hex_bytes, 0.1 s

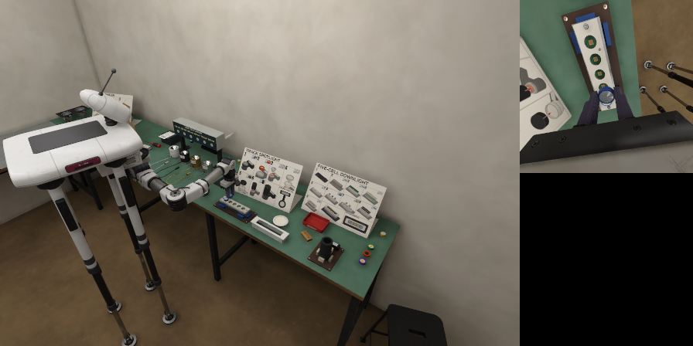R -176 1128 1393, -1 100 0, -61 -1 -80, 27. Base. Camera 1247, 0 57 82, 100 0 0

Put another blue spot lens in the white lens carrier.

9127F8830800800800FF9800800800
